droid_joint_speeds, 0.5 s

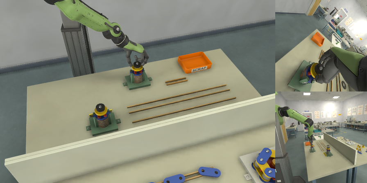R joints -50 54 102 -15 42, 245 -422 931, 4 -16 -99, 99 15 2, 42, tips 15 18 125, 24 75 126, 6 76 125, -10 40 66. Torso joints 936. Base. Camera 196 -1404 1749, 4 69 -72, 100 -6 -1

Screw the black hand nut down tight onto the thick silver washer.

[0.03, -0.02, 0.01, -0.13, 0.36, 0.80, 0.000, 0.015, 0.000, 0.000, -0.008, 0.000, 0.000, -0.004, 0.000, 0.000, 0.000, 0.000, 0.000, 0.000, 0.000, 0.000]
